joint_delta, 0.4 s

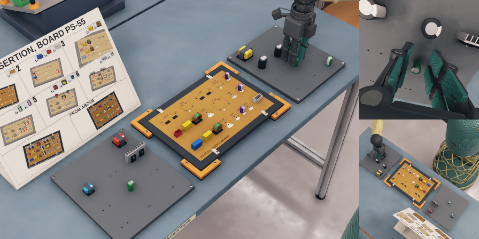R joints 136 54 45 107 -67 -79 35, 700 -351 46, 0 0 -100, 9 -100 0, 31. Torso joints 441. Camera -69 724 1102, 53 -44 -72, -63 -77 0

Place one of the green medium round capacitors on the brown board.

R498500497502498505501500
